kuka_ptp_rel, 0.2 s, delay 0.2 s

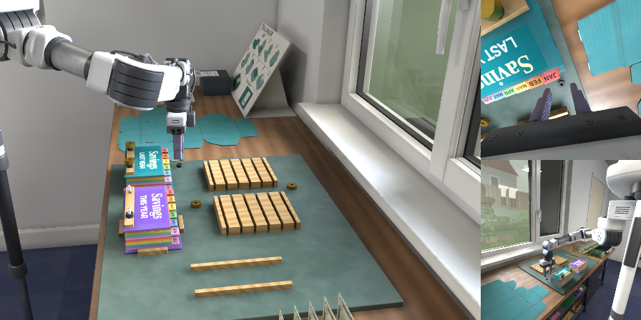R joints 48 83 -106 125 75 -81 -91, 600 102 60, -1 0 -100, 17 99 0, 36. Torso joints 671. Base. Camera 521 -1247 627, 17 90 -40, 98 -17 2

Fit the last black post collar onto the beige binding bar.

PTP_REL {A1 -0.03, A2 -0.03, A3 -0.02, A4 -0.08, A5 -0.01, A6 0.01, A7 -0.04}
